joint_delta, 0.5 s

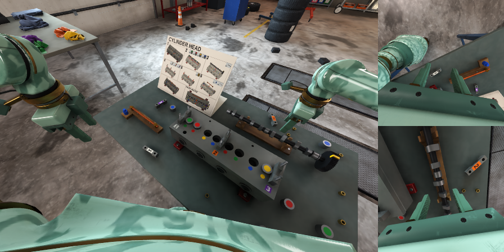R joints 86 57 -83 96 119 -107 13, 491 -327 131, 0 1 -100, 86 -50 -1, 56. L joints 121 87 -105 139 137 -117 20, 303 345 217, 0 -1 -100, 94 34 0, 51. Torso joints 353. Base. Camera 133 11 530, 59 9 -80, 15 -99 0

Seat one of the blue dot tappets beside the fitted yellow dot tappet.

R452570543363482527278500 B500500500
